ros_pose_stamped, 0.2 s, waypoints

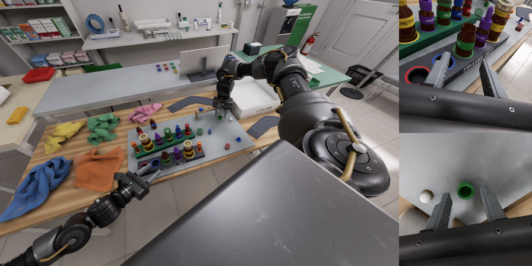R 540 -522 47, 0 0 -100, 72 69 0, 46. L 430 -23 77, 37 -88 -31, -92 -38 0, 48. Base. Head -36 51. Camera 112 -45 636, 51 -37 -78, -59 -81 0
right_pose: {position: {x: 0.5396, y: -0.5215, z: 0.0469}, orientation: {x: -0.392, y: -0.920, z: 0.000, w: 0.000}}
right_gripper: {position: 0.0459}
left_pose: {position: {x: 0.4301, y: -0.0233, z: 0.0767}, orientation: {x: 0.673, y: -0.448, z: 0.489, w: 0.327}}
left_gripper: {position: 0.0477}
base: {forward: 0.0000, left: 0.0000, turn_left: 0.000}
head: {pan: -0.627, tilt: 0.890}

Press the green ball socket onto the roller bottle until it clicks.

right_pose: {position: {x: 0.5404, y: -0.5207, z: 0.0338}, orientation: {x: -0.391, y: -0.920, z: -0.001, w: 0.000}}
left_pose: {position: {x: 0.4301, y: -0.0234, z: 0.0767}, orientation: {x: 0.673, y: -0.448, z: 0.489, w: 0.327}}
